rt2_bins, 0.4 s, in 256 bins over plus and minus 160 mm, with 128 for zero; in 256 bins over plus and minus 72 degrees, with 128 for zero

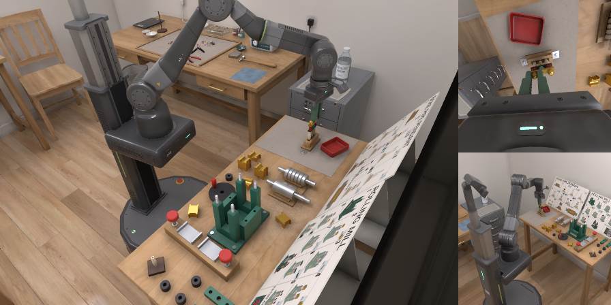R 669 193 117, 0 0 -100, -29 -96 0, 11. Base. Camera 900 -751 753, -42 64 -64, 87 49 -7

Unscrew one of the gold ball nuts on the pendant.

0 128 128 127 128 128 213 255 128 128 128
